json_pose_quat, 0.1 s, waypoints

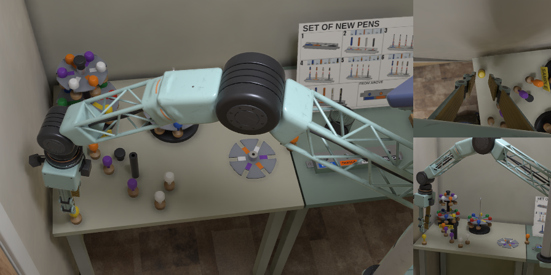R 351 956 908, 3 8 -100, 97 -26 1, 41. Camera -424 761 2296, 55 -12 -82, -15 -99 5
{"arm": {"position": [0.351, 0.956, 0.908], "rotation": [0.022, -0.792, -0.610, -0.033], "gripper": 0.041}}

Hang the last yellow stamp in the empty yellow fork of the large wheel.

{"arm": {"position": [0.350, 0.959, 0.898], "rotation": [0.031, -0.781, -0.623, -0.038]}}
